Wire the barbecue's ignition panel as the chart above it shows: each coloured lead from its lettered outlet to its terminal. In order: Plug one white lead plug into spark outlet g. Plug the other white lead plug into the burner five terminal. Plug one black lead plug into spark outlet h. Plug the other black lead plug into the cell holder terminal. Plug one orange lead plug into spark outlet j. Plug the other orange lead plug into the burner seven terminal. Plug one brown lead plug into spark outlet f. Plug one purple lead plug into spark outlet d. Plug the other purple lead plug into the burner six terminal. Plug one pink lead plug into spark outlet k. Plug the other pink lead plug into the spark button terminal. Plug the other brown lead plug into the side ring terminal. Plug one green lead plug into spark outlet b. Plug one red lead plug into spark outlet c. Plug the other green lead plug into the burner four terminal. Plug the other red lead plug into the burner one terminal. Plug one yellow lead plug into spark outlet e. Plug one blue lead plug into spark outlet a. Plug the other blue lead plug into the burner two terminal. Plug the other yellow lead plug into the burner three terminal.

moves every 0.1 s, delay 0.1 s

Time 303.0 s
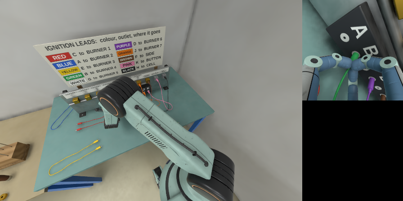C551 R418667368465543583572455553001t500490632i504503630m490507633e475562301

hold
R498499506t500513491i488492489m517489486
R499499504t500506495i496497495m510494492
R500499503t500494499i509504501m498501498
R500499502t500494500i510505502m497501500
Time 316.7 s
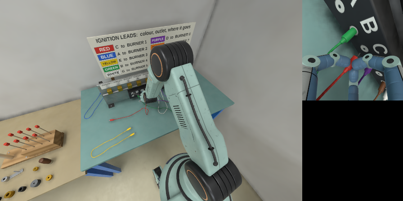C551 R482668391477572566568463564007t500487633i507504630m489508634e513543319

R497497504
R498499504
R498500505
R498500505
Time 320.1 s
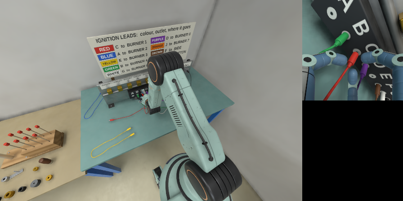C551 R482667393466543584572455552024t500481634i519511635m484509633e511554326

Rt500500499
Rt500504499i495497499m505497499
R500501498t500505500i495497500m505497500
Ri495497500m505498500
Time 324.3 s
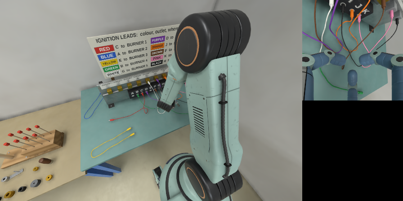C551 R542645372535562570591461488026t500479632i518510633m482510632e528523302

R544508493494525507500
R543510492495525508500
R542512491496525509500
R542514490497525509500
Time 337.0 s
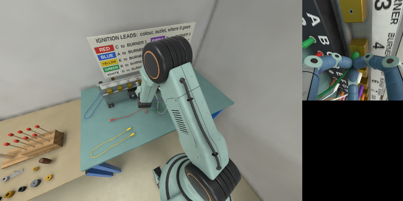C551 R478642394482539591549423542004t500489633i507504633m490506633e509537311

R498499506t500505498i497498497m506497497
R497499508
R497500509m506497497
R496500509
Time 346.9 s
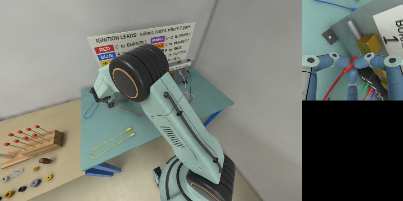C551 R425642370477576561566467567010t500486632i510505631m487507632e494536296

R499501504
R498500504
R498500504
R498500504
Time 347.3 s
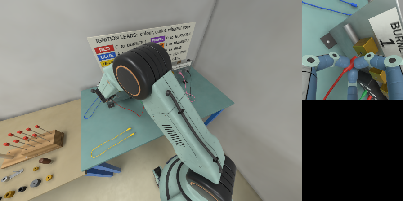C551 R424643372472574561565468569010t500486632i510505631m487507632e494536297

R499500504
R499499503
Ri499499499
Rt500507495i498498498m508493493
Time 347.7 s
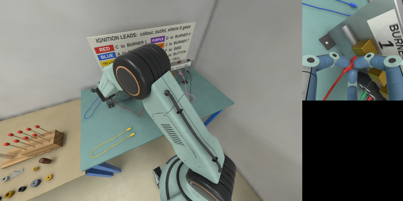C551 R424643373472575561565469569010t500486632i509505632m487507632e494537298

Ri495497496m508492493
R500500502t500508495m509492493
R499500504501500501500t500507495
R497500506502500501500i498499499
R498500506
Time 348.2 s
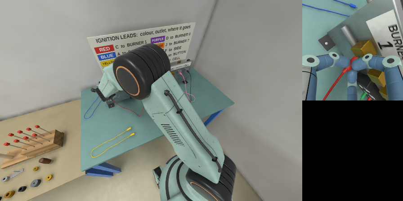C551 R423642374471574561565468569007t500486632i506503628m487506632e493537298

R498500505501501500500
Rt500508494i500500501
R499500504t500506496m507494494
R499500503t500502498m503498498
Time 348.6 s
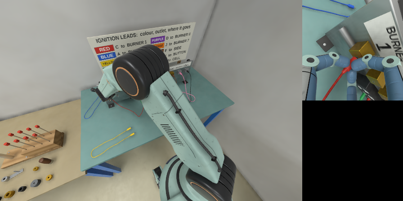C551 R423642375472573562566468568007t500486632i506503628m486506632e493538298

Rt500499500i501501500m499501500
R500500501t500497500i503502500m498502500
R501501499501500500500m498502500
R503502496507501502500
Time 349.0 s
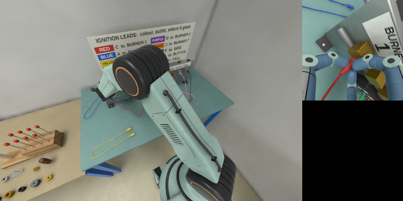C551 R423642375472573563566467568012t500483632i508505628m484507632e493538298

R504502494513501504500i504502501m500501500
R502501493516501506500i504502502
R501501493516501506500
R501501493516501506500i503502502
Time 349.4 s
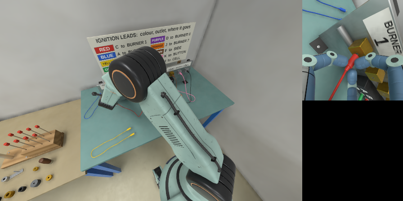C551 R424643373468556577570459559016t500483632i512507630m484508632e490539296

R501501494516501506500i503502502
R501501496510500504500
R501500499504500501500
Ri501501501
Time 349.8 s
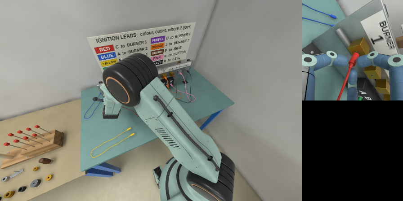C551 R425642371466542584572455552018t500483632i514508632m484508632e487542296

hold
Rt500505501i496498501m504499501
Rt500505500
R500500499t500505500m504498500
Rt500505500i495497500m505497500
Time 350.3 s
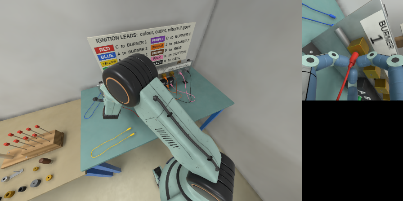C551 R425642371466542584572454552011t500487633i512507633m487507633e487542296

Rt500504500i495497500m505497500
Rt500505500i495497500
Rt500500499i495497499m500500499
Rt500501499i499499499m502499499
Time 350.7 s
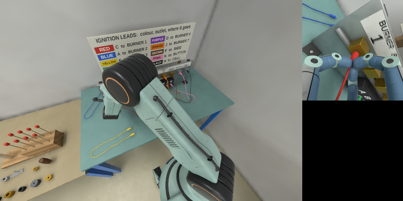C551 R425642371466542584572454552003t500490634i507504634m490506634e487542296

Rt500507495i492495493m509494493
Rt500511493i487493489m515491489
Rt500512492i487493489m515491488
R499500502t500510493i491494492m513492490
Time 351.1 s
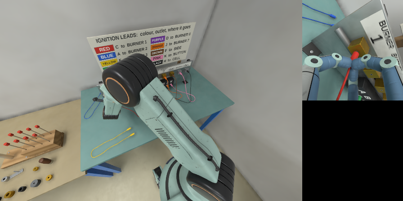C551 R425642371466542584572454552001t500490633i504503631m491506633e487542296

Rt500511492i489493491m514490488
R498500504t500512492i488493490m515490487
R498500505t500513490i487492488m517489485
R498499506t500514489i485491486m519488483
R497499507t500515488i485491485m519488482
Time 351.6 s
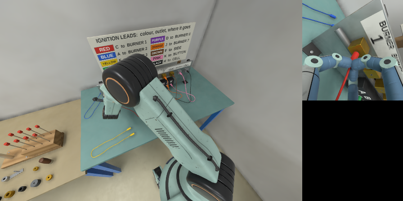C551 R424642371466542584572454552001t500490633i504503631m491506633e487542297

R497499508
R497500509t500515489
R496499511
R496499510
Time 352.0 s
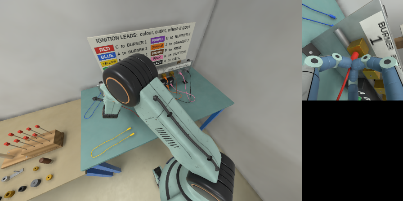C551 R424642373466542584572454552001t500491633i504503631m491506633e487542297

R496498510
R496498512
hold
hold
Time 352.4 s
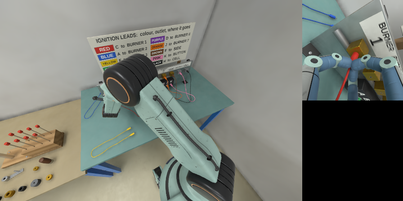C551 R424642373466543584572454552001t500490633i504503630m490506633e487542298

R498499506t500515489i486491487m520488484
R500499501t500511492i491494491m515491488
R500499500t500499498i503501499m503498496
R501499499t500496499i508504501m498501499
R501497497t500490501i513508502m492504500
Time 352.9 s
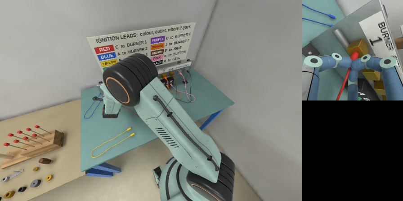C551 R424642372466542584572454552002t500489632i505503630m491506632e487542296

R502494494t500493501i509505503m493503501
R505490489t500493501i508505502m493504501
R508487481t500497499
R513488467497501499500
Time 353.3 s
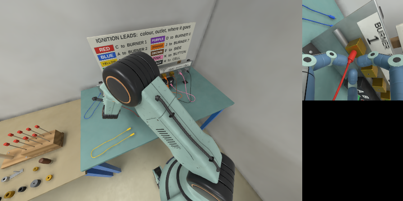C551 R426638368466542584572454552022t500480633i516509633m483510633e489538293

R518491455495502499500
R518497454493507501500
R515503461491514503500
R512508467491518503500
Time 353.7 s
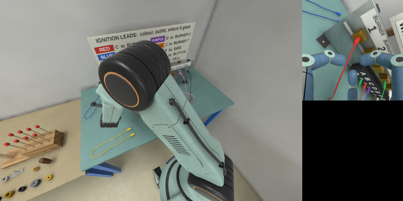C551 R433636351471548583576459550026t500479632i518511633m482511633e492530283

R510511471491519504500
R509512474491520504500
R509513476491521504500
R508515478490522504500
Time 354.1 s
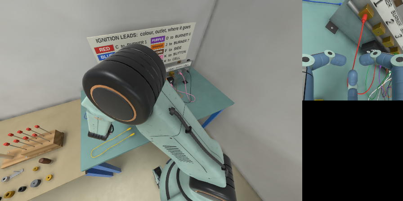C551 R438640338492557581590470531026t500479632i518511633m482511633e488531277

R507515480490523504500
R507516481490524505500
R507517482489524505500
R506517483489524504500
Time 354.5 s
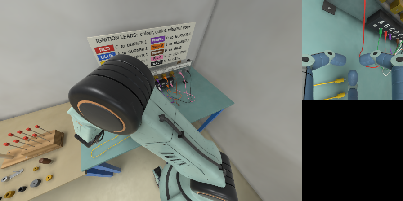C551 R442648329514569571598479502026t500479632i518511633m482511633e484534276

R506518484489524503500
R506520486488524503500
R505523487488524503500
R505527488488524502500
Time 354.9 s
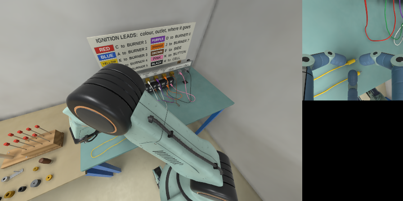C551 R446656322532580550594481470026t500479632i518511633m482511633e480540279

R505531489489522501500
R503531493492514499500
R502528496496505497500
R501517498
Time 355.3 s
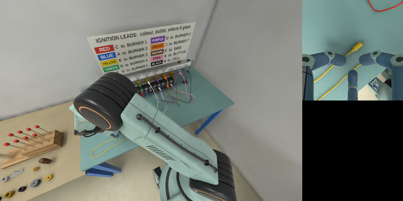C551 R448669317543585530583476449026t500479632i518511633m482511633e474550284

hold
hold
R501500500
R502501501500499500500
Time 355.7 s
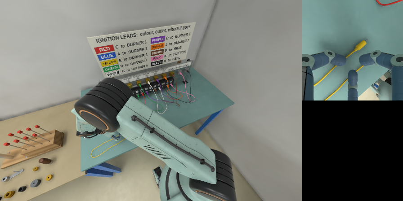C551 R448672316544585529582474449026t500479632i518511633m482511633e473551284

R512506507500497500500
R523511513499495500500
R523513514499494500500
R516513510500494500500
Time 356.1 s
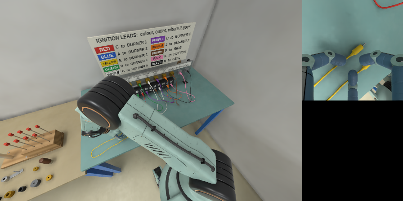C551 R454675320543585531585474454026t500479632i518511633m482511633e475550287

R509513505
R504511502
R502510501
R501507501
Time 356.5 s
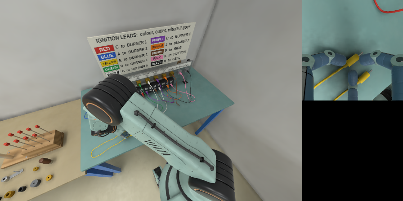C551 R458681322542585533587474458026t500479632i518511633m482511633e474552289

R500504500
R500501500
R502501502m499499500
R504501503t500500501
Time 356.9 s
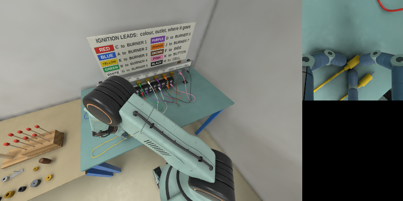C551 R458682323541585533587474458025t500479632i518511633m483511632e474553289

R503500502
R502500501i499499499
Rt500503499i496497498m503498499
R500502500t500505498i493495496m506497497
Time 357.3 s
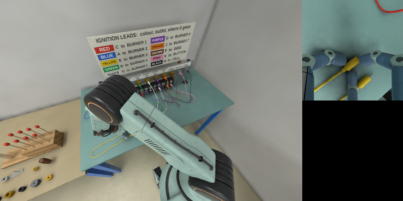C551 R459682323541585533587474458025t500480633i518510633m482510632e474552290

Rt500507496i490494494m510495495
R500502500t500506497i492495495
Rt500505498i494497497m506496497
Ri498499501
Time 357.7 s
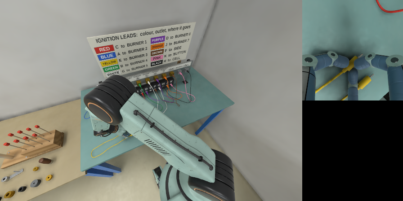C551 R459682323541585533587474458010t500485631i509505627m489508630e474553290

R500499500t500505497m505495496
R500496500m505494496
R500492500t500504497i501501502m503495497
R501489500t500503498i502502502m501495498
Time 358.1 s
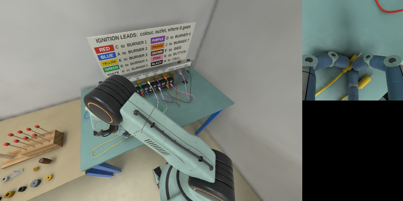C551 R459681323541585533587474458009t500485631i508504628m489508630e475552289

R500486500
R500483500
R500482500t500504498i500500501m502494498
R500484500t500505498i497498499m503494497
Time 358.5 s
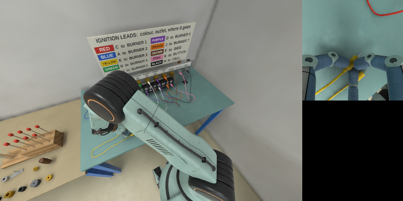C551 R459675323541585533587474458011t500485631i510506629m489508630e478547288

R500490500t500503499i499499500m502496499
R500497500500500499500t500504498m503495497
R500500500t500505497m505494496
Ri499500500
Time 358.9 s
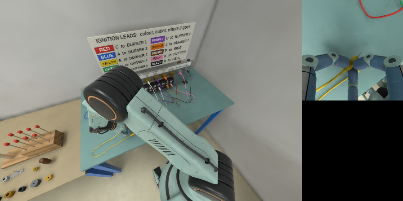C551 R459671323542585533587474458010t500485632i508505629m488508631e479545288

Rt500506497i498499500m506493495
hold
R500498501i499500500
R502488505501501502500
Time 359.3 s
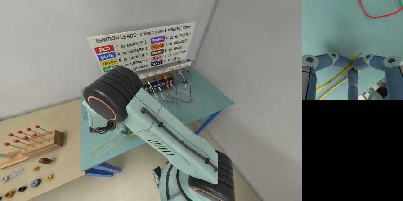C551 R459671323542585533587473458009t500485632i507505630m488508632e479545288

R505476511502503504500
R511464519503505506500
R517457527504508507500
R524459533505510506500i500501501m506492494
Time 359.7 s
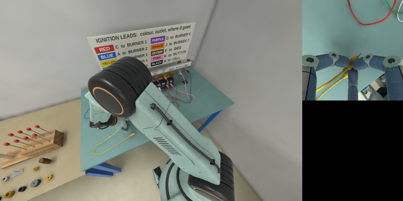C551 R462659329538586534586481452009t500486632i507505629m488508632e490534288

R530466536505510504500
R530476534507502500500t500506496i500500501m507491493
R527486528509492496500t500507495i499499499m508491492
R522494521510484493500t500508495i498498499m509490491
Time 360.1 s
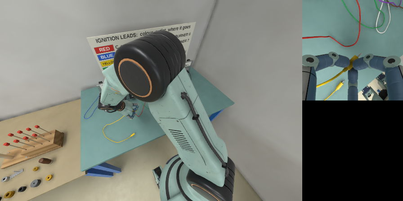C551 R474646344536585539583489445009t500485632i507505630m488508632e501527289

R518498517510481491500
R516500515509480491500i498499500
R514502513507479492500
R513503512505480493500
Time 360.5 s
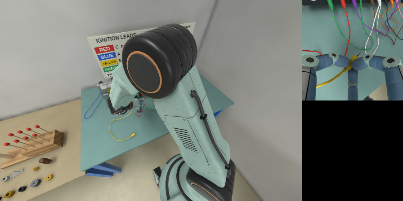C551 R482645352532574559594485468008t500485632i507504630m488508632e504525290

R513503512504481494500
R513503512504481495500t500506496i502502502m506492494
R512504511503482496500
R511505511501483496500m507492493
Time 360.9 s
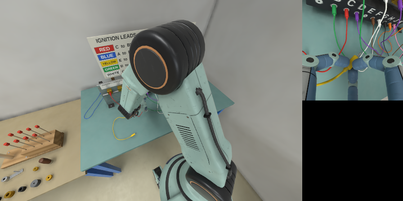C551 R487646358519569570597478495009t500485632i507505630m488508632e507525292

R511505511500484496500
R511505511500484497500
R510506511500485497500
R510507511499485498500
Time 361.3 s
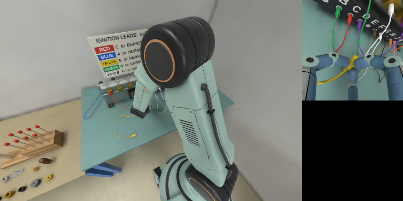C551 R492649363505568573594473519010t500485632i509506631m488508631e512525296

R509507512499486498500
R509507512499486498500
R509507513498486498500
R509508513498486498500
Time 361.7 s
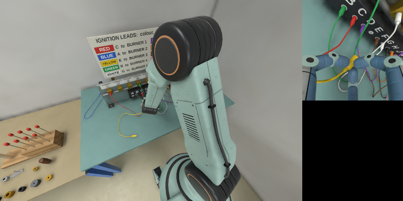C551 R495652368492569572587470539010t500485632i509506631m488508631e517526301

R508509514498486498500
R508510515498486497500
R508511517499487497500
R508512520499487496500
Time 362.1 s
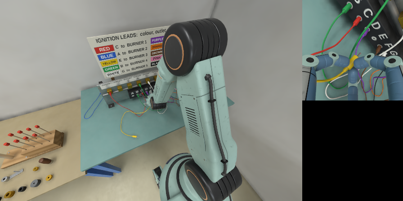C551 R498656374480572566576469556010t500485632i509506631m488508631e523529308

R509515524499487496500
R509520535500492498500
R508523543502498499500i495497496m507495496
R505519540503501500500
